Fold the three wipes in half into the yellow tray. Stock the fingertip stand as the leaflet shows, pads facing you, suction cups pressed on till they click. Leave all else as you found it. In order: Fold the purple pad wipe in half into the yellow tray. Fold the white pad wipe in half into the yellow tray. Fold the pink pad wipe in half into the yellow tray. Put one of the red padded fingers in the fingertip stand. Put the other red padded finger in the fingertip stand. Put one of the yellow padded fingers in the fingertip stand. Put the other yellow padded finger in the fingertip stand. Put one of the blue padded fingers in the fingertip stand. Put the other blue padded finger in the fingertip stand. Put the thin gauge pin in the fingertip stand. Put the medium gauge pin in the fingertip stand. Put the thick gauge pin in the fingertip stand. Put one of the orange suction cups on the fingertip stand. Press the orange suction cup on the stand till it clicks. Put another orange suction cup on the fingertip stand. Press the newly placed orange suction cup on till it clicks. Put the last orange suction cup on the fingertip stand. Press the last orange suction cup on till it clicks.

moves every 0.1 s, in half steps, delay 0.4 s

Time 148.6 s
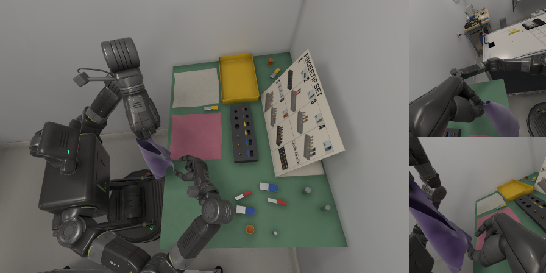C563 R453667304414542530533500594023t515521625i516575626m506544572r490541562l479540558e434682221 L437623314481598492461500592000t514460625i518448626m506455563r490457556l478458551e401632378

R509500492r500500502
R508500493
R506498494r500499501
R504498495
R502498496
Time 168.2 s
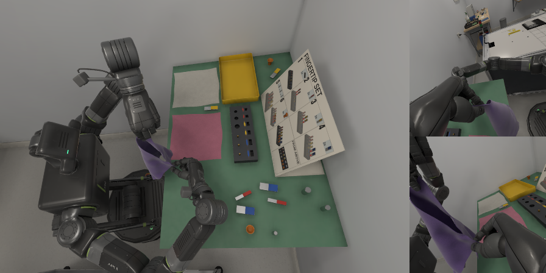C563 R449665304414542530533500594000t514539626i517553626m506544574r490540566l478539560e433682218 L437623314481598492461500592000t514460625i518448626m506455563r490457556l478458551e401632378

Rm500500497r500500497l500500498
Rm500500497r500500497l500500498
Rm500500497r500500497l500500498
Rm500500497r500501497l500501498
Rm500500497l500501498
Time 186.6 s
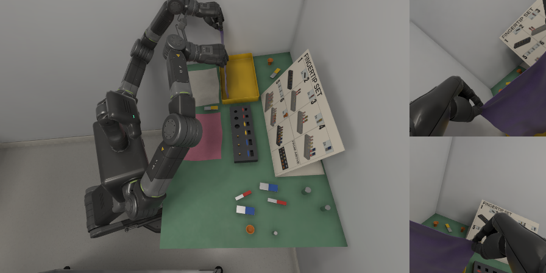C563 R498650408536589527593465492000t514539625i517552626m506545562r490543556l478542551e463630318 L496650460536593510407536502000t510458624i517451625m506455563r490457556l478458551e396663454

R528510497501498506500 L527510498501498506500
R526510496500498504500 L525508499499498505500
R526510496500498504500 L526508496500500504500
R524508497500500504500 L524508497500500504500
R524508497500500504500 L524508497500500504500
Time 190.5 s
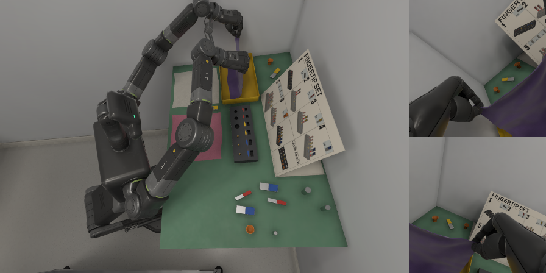C563 R518662409523593527597478496000t514540625i517552626m506545562r490543556l478542551e471639319 L516662460523597511403523501000t510458624i517451625m506455563r490457556l478458551e415659445

R524526497500500504500e512534512 L522526498502498503500
R522526498 L522526498
R521530499 L521528499501500502500
R518528499 L518528499501500502500
R514530496 L512530497
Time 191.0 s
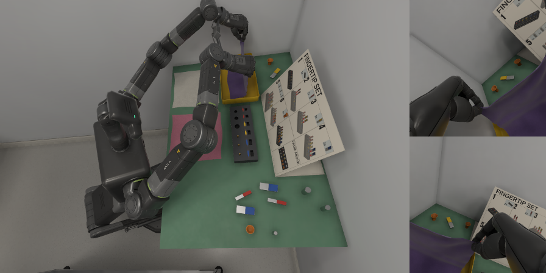C563 R523669409520594527598480496000t514540625i517552626m506545562r490543556l478542551e474643319 L522669461520597511402520500000t510458624i517451625m506455563r490457556l478458551e421660441

R510532497 L510532497502500499500
R503536498502500499500 L505534497501500497500
R499536498501500497500 L499534498500500496500
R491534496501502495500 L489534497499500494500
R482530497500502493500e512526497 L481530495500500493500
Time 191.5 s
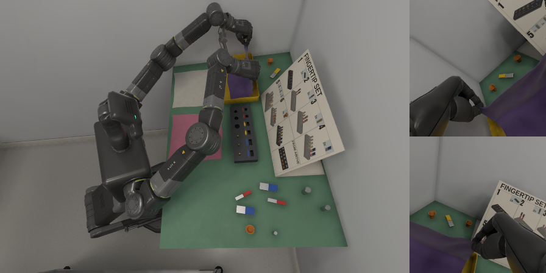C563 R528677410519594527598481497000t514540625i517552626m506545562r490543556l478542551e476649320 L526677461518598512402518500000t510457624i517451625m506455563r490457556l478458551e425663439

R474526495500502493500 L472526496500502493500
R470524497500502493500 L470522497500502493500
R469522495500502493500 L466522497500502493500
R466522497499502494500e504520502 L466520497500500493500
R467520496500502496500e506526506 L466520497499500494500
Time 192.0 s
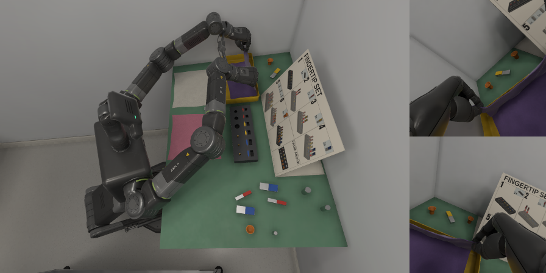C563 R526686410523593528597477496000t514540625i517552626m506545562r490543556l478542551e480654318 L525686461523597512403523501000t510457624i517451625m506455563r490457556l478458551e418671445

R466520497501502495500e504524507 L467520496499500494500
R468524498500502493500 L470522497500502493500
R470522497500502493500 L470522497500502493500
R473524498499502494500 L473522498500500493500
R477524497500502496500e501524509 L477522497500500496500
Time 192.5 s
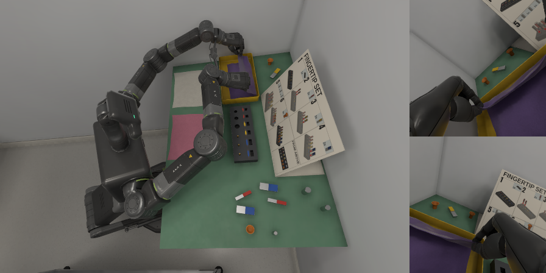C563 R519691410528592527596473494000t514540625i517552626m506545562r490543556l478542551e481657318 L518691461528595512404528501000t510458624i517451625m506455563r490457556l478458551e409676451

R482522497500502496500e502530508 L482522497500500496500
R484520496500502496500e502530508 L484520496500502496500
R486518497 L485518498
R487516498501500497500 L486514497500502496500
R489514497501500497500 L487512498
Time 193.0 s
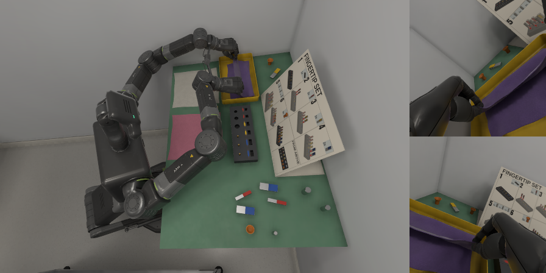C563 R513697410533590527594468493000t514540625i517552626m506545562r490543556l478542551e482661319 L512697461533594512406533502000t510458624i517451625m506455563r490457556l478458551e399681455

R491512496501500497500 L489512497
R492508498501502497500 L492508498499500498500e489498502
R492506498e497516507 L493506497
hold
L498500497
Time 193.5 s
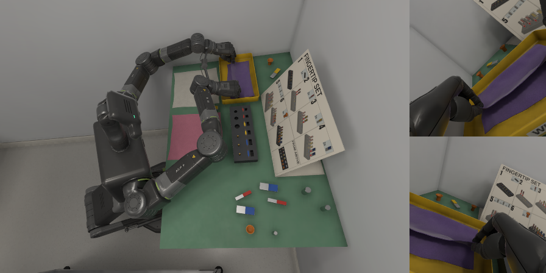C563 R510702409536589527593465492000t514540625i517552626m506545562r490543556l478542551e482665319 L509701461536593511407536503000t510458624i517451625m506455563r490457556l478458551e393684456

R501498497
L499498498502500499500
L498496497
hold
hold
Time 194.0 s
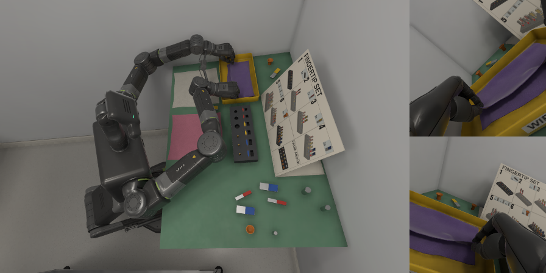C563 R509703409537589526593464491000t514540625i517552626m506545562r490543556l478542551e482667320 L508703461537592511407537502000t510458624i517451625m506455563r490457556l478458551e392684457

hold
R495498496 L497500499
R492500498500498500500 L495500499501498502500
R489502497498498501500 L492502498
R489504497 L490502499
R489504497499500503500 L490504499499500503500
R489504497499500503500 L490502499
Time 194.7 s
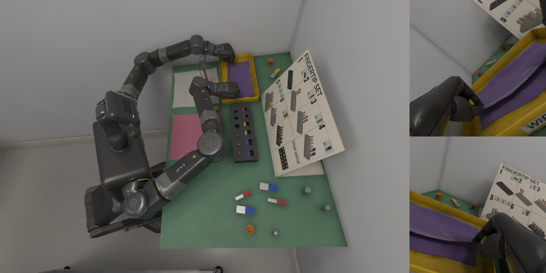C563 R509703409537589526593464491000t514540625i517552626m506545562r490543556l478542551e482667320 L508703461537592512407537503000t510458624i517451625m506455563r490457556l478458551e391684457

R489502497 L492502498499500503500
R489502497 L492502498
R492500498498498501500 L493502500501500502500
R493500497 L495500499
R495500496 L495498499501500502500
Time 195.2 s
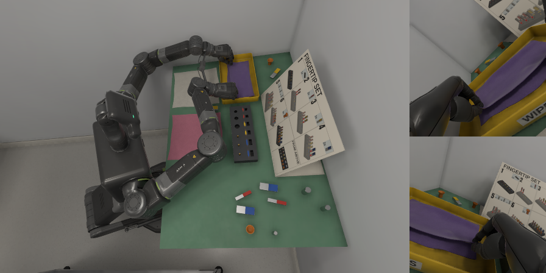C563 R507704409535590526593465492000t514540625i517552626m506545562r490543556l478542551e482668320 L506704461535593512406535502000t510458624i517451625m506455563r490457556l478458551e390684457

R495500496 L496498498
hold
hold
hold
hold
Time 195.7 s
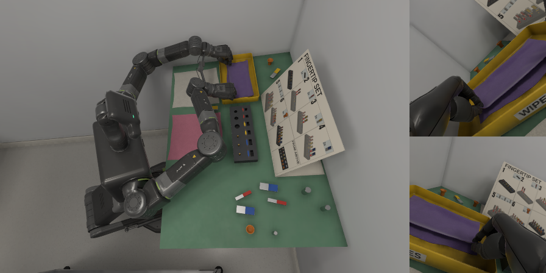C563 R505705409535590525594466494000t514540625i517552626m506545562r490543556l478542551e482668321 L505705461534593512406534502000t510458624i517451625m506455563r490457556l478458551e389684457

Rt502509496i501492497m500499503r500499502l500499501 Lt506492498i501506498m500500502r500501502l500501501
Rt501496499i499506500m500498507r500499504l501498505 Lt506506500i499492500m500501506r500502507l501503503
Rt502488499i498518501m500500508r500496507l501497506 Lt505515500i497481501m500503509r500502505l501502507
Rt502487500i499516500m500500506r500498507l501498506 Lt506515500i497481500m500501508r500501503
Rm500500502 Lt502511500r500500502l500500504
Rt500496500i500502499m500500502r500500502 L498498497t501504500i500497500r500500502
Rm500500502r500500502l500500501 Lt500501500m500500501r500500502l500500501
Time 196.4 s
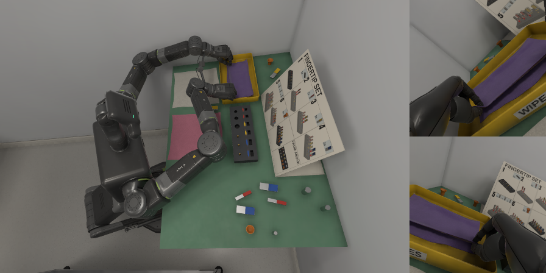C563 R505706409535590525594466494000t514537624i516554626m507543568r490542559l478540554e482669321 L504705461534593512406534502000t512461624i517447625m506456567r490459560l479461554e389684457

Li500501500m500500501r500500502l500500501
Rm500500502 Lr500500502
Lr500500502
hold
hold
Rt500501500
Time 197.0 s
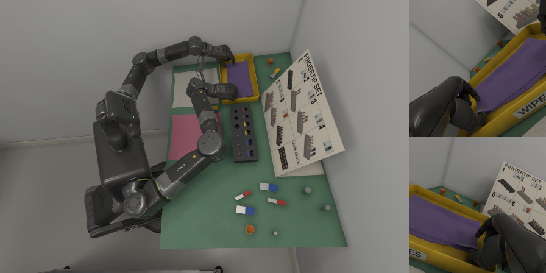C563 R505706409535590525594466494015t515526624i515567625m507544573r490540566l479539559e482668321 L504706461534593512406534502015t515474624i515432625m506457574r490460565l478461559e389684457

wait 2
R492494498 L492492498
R482490497501500502500 L482488497
R476482498 L477480497501498502500
R476472498500500504500 L476472495
R480462498500498507500t499499500 L481462495500500507500
R482452497499498510500e495472499 L480454493499500510500
R478448494500496512500e493460497 L477448493500498512500
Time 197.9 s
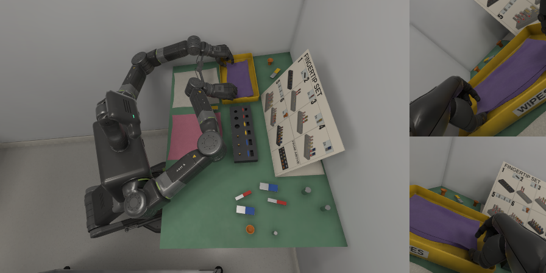C563 R503705409534591525594467493014t515527624i515567625m507544574r490540566l479539559e482668321 L502705461534593512406534502014t515474624i515432625m506457574r490460566l478461560e387684457

R469448495501496513500e489450497 L469448491500498512500
R460454496501494513500e487446494 L459452490498498513500
R457462495500494512500e486454497 L454460490498500513500
R469476495499494510500e491474501 L468476493499500510500
Re497492499
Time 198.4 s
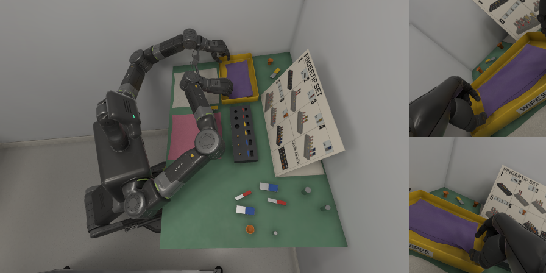C563 R498695409527593526596473495014t515526624i515567625m507544574r490540566l479539559e481663321 L497696461527595512404528501014t515474624i515432625m506457574r490460566l478461560e386681458

hold
L501498497
hold
R489492497t500494500i499506500 L491492496t500506500i500494500
R479488496499498503500t500488500i499512500e493490504 L480486493498498504500t500512500i500489500
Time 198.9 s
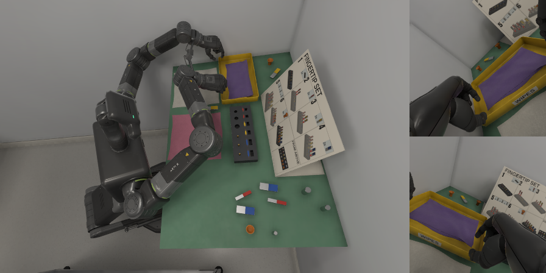C563 R491689409519595526598481499014t515526624i515567625m507544574r490540566l479539559e479654320 L490689459520597511402521500014t515474624i515432625m506457574r490460566l478461560e385677458

R466488497499496505500t501484500i500516500e487478505 L465486493498498508500t500516500i500485500
R454492497500496507500t500488500i500512500e486476504 L454490493499500510500t500512500i500488500
R444500496498496508500t500493500e486486511 L445500493499500510500
R438508497498496508500e487492513 L439508492496500509500
R439514499496496509500e483486515 L438512493496498509500t500501500
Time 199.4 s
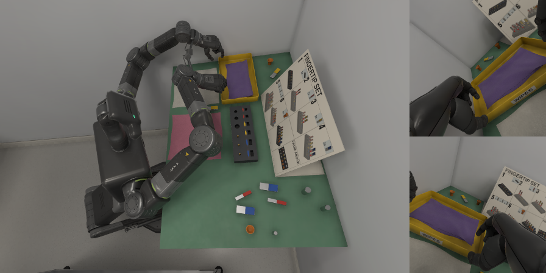C563 R489688409517595526598482500027t515518624i515576625m507544574r490540566l479539559e478653320 L488688459519598511402519499027t515482624i515424626m506457574r490460566l478461560e384677458

R441514498496496509500e479482512 L440512494497500511500e468496501
R447510497498496508500e484488512 L445510493499500510500
R451514496498496508500 L451512492498500508500
R457508498498498508500 L457508495497498507500
R459508497498498508500e487496513 L460508496498500508500
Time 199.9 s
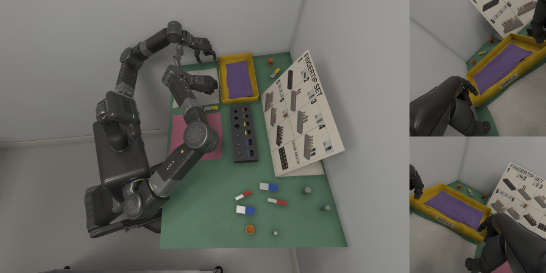C563 R475690409510596525599489503041t515508624i515585625m507544574r490540566l479539559e475649321 L474690458511599509401511498041t515492624i515415625m506457574r490460566l478461560e375677459

R464506498e485488509 L465506495
R468504498500498504500e484484508 L469504495500500504500
R475504497499498503500e485488509 L474502495
R479504496498498504500 L479504496498500504500
R487500498 L486498497499500503500
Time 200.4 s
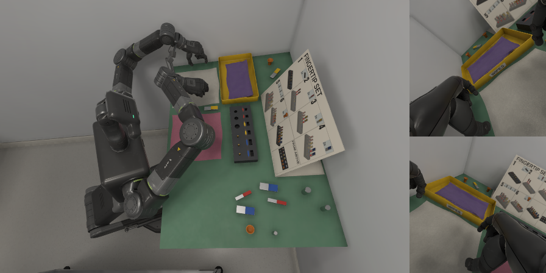C563 R464693408503597523600495506041t515508624i515585625m507544574r490540566l479539559e472647324 L463693457504600507400504498041t515492624i515415625m506457574r490460566l478461560e366677458

hold
hold
R498498497
hold
L499498498
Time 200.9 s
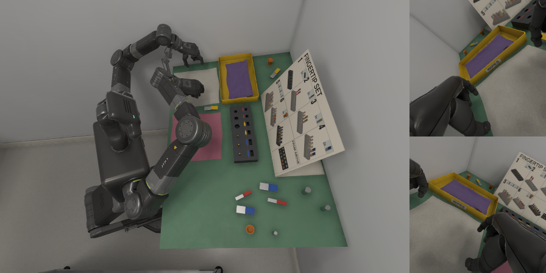C563 R459694408501597522600498507041t515508624i515585625m507544574r490540566l479539559e470645325 L458694456502600507400502498041t515492624i515415625m506457574r490460566l478461560e362677458

R498504497 L498506497
R495512496500502500500 L495514496
R492520495 L492520495
R492522495498502501500 L492522495
R492524495498502501500 L492526495
R494526494 L493526497
R494526494 L495524496
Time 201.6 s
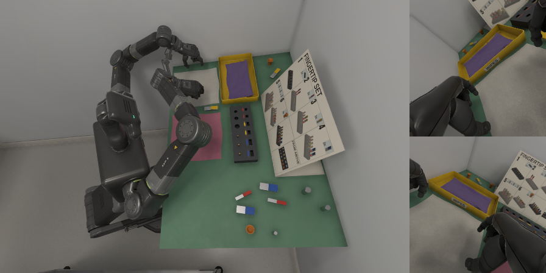C563 R458697408501598522600498506041t515508624i515585625m507544574r490540566l479539559e470646326 L457697456502600507400502498041t515492624i515415625m506457574r490460566l478461560e360678458

R497522495 L496522498
R496520498 L498520497
R498518497 L498518497
R499516498 L498514497
R501512497 L499510498
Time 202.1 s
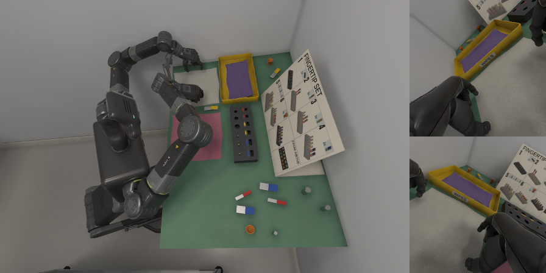C563 R457703407500598521600498505041t515508624i515585625m507544574r490540566l479539559e470648327 L456703456502600507400502498041t515492624i515415625m506457574r490460566l478461560e357679457

R499508498 L499508498
R498506497 L499506498
L499504498
hold
R499498498
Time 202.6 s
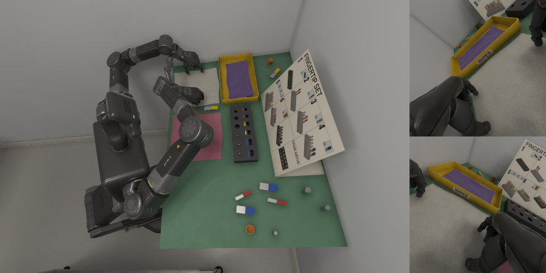C563 R457707407500598521600498505041t515508624i515585625m507544574r490540566l479539559e471651327 L456707456502600507400502498041t515492624i515415625m506457574r490460566l478461560e356679457

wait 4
R499500498 L498500497
R499502498 L498502497
R499504498 L499504498
R499506498 L499504498
R499506498 L499504498
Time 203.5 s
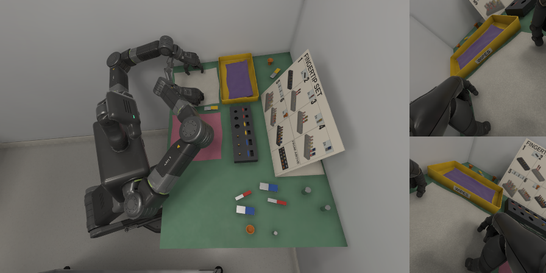C563 R457708407500598521600498505041t515508624i515585625m507544574r490540566l479539559e471651328 L456708456502600507400502498041t515492624i515415625m506457574r490460566l478461560e356679457

R499504498 L499506498
hold
R500504500
hold
hold
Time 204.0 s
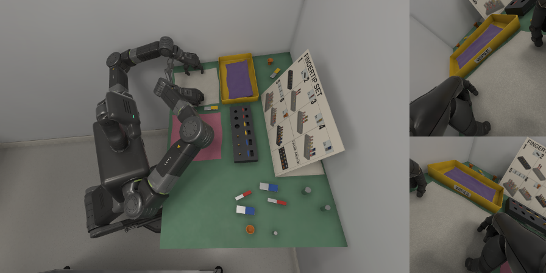C563 R457709408500598521600499505041t515509624i515585625m507544574r490540566l479539559e471652328 L456709456502600507400502498041t515492624i515415625m506457574r490460566l478461560e355679457

L499506498500500500500
hold
hold
R499502498500502500500 L499506498498500501500
R499502498499502503500 L499504498499500503500
R499502498500500504500 L499504498500500504500
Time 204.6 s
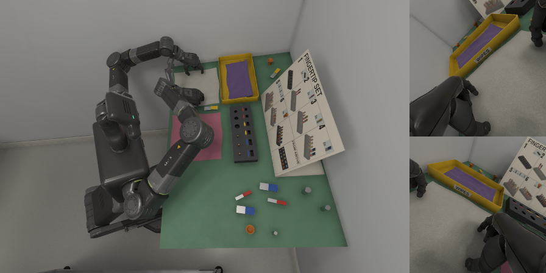C563 R457709408500598521600499506041t515508624i515585625m507544574r490540566l479539559e471652328 L456709456501600507400501498041t515492624i515415625m506457574r490460566l478461560e356679457

R499504498499500503500 L499504498
hold
R499504498
hold
Ri501499500
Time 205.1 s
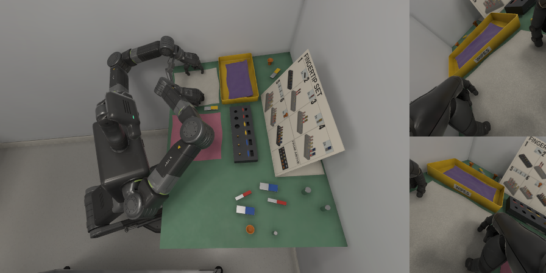C563 R457709408498598522600501505042t515508624i515586625m507544574r490540566l479539559e471653328 L456709456499600507400500498041t515492624i515414625m506457574r490460566l478461560e357679457

hold
R499502498
Ri500499501 Li499500500
hold
R499504498
R499504498500500500500 L499506498500500500500
Rt500501500
Rt500506500i500496500m500500498r500500499l500501499
Rt501509500i501492500m500500497r500500497l501500497
Rm500500497l501501497
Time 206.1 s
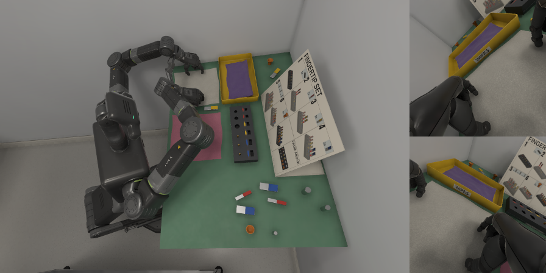C563 R457709408499598521600500505042t515508624i515585626m507544574r490540566l479539559e471653328 L456709456500600507400500498041t515492624i515415625m506457574r490460566l478461560e357679457

Rt500506500i500494500m500500497r500500497
Rt500503500m500500497r500500497l500500498
Rt500501500i500496500m500500497l500500498 L497506499i500499500
Rt500504500i501493500r500501498 Lt500496500i500505500
R497506499t500509499i501488499m500500498l500501499 Lt500490500i500510500
